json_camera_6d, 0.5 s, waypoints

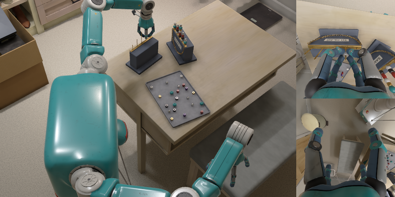R 292 247 1351, -1 62 79, -8 -78 61, 126, tips 0 -73 123, 72 0 123, 0 72 123, -72 0 123. L -11 -341 1984, -1 62 78, -3 -78 62, 11, tips 0 12 123, 12 0 123, 0 -12 123, -12 0 123. Base. Camera 1514, 1 -62 -79
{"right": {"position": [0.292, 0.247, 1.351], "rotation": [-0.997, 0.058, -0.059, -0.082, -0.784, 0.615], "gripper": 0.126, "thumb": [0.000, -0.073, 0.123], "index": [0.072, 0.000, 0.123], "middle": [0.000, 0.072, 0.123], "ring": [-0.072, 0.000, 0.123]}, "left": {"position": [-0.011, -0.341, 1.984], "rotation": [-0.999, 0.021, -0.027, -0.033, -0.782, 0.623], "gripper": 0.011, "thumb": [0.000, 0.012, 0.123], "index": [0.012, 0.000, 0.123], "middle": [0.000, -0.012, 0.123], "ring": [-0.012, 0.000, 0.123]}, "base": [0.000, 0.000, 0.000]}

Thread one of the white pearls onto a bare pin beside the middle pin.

{"right": {"position": [0.292, 0.247, 1.351], "rotation": [-0.997, 0.058, -0.059, -0.082, -0.784, 0.615], "gripper": 0.126, "thumb": [0.000, -0.073, 0.123], "index": [0.072, 0.000, 0.123], "middle": [0.000, 0.072, 0.123], "ring": [-0.072, 0.000, 0.123]}, "left": {"position": [-0.011, -0.325, 2.005], "rotation": [-0.999, 0.021, -0.026, -0.032, -0.782, 0.623], "gripper": 0.000, "thumb": [0.000, 0.004, 0.118], "index": [0.000, 0.000, 0.116], "middle": [0.000, 0.001, 0.116], "ring": [0.001, 0.000, 0.116]}, "base": [0.000, 0.000, 0.000]}
